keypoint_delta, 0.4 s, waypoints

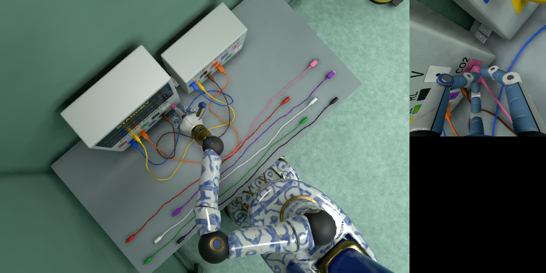R -110 1213 193, -54 60 59, 43 80 -42, 7, tips 0 -5 142, 14 5 145, -14 3 145. Base. Camera 1274, 0 100 8, 100 0 0

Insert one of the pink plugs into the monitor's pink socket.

R496501504503506497497495503t500504498i477491487m522493487 B500500500
